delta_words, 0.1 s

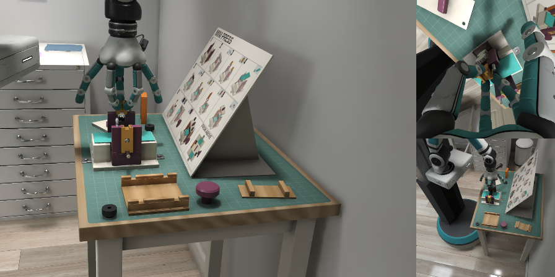R -174 291 964, -1 100 1, 29 1 -96, 17, tips 0 -16 146, 89 -29 145, 10 14 145, -10 13 146, -90 -29 145. Base. Camera 411, 3 35 94, 100 -7 0

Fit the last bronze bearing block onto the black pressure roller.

R down 5 tipaway 0 close 15t500515492i500500500m497488494r503488494l500500500
